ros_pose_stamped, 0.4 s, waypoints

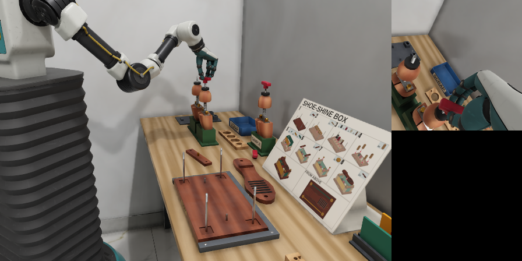R 574 -387 303, 0 1 -100, 95 -30 0, 15, tips 14 31 124, 23 60 125, 6 62 126, -10 40 59, -21 39 54. Base. Camera -636 -1089 536, 80 50 -33, 53 -85 -1
pose: {position: {x: 0.5743, y: -0.3870, z: 0.3031}, orientation: {x: -0.806, y: -0.592, z: -0.004, w: 0.002}}
gripper: {position: 0.0151}
thumb: {thumb_x: 0.0145, thumb_y: 0.0312, thumb_z: 0.1243}
index: {index_x: 0.0231, index_y: 0.0601, index_z: 0.1249}
middle: {middle_x: 0.0059, middle_y: 0.0624, middle_z: 0.1258}
ring: {ring_x: -0.0100, ring_y: 0.0399, ring_z: 0.0593}
little: {little_x: -0.0210, little_y: 0.0392, little_z: 0.0539}
base: {forward: 0.0000, left: 0.0000, turn_left: 0.000}

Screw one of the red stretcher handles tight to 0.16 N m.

pose: {position: {x: 0.5756, y: -0.3863, z: 0.3021}, orientation: {x: -0.981, y: -0.192, z: 0.003, w: 0.003}}
gripper: {position: 0.0000}
thumb: {thumb_x: 0.0172, thumb_y: 0.0514, thumb_z: 0.1177}
index: {index_x: 0.0219, index_y: 0.0519, index_z: 0.1221}
middle: {middle_x: 0.0055, middle_y: 0.0507, middle_z: 0.1209}
ring: {ring_x: -0.0101, ring_y: 0.0414, ring_z: 0.0567}
little: {little_x: -0.0211, little_y: 0.0405, little_z: 0.0523}
base: {forward: -0.0002, left: 0.0000, turn_left: 0.000}
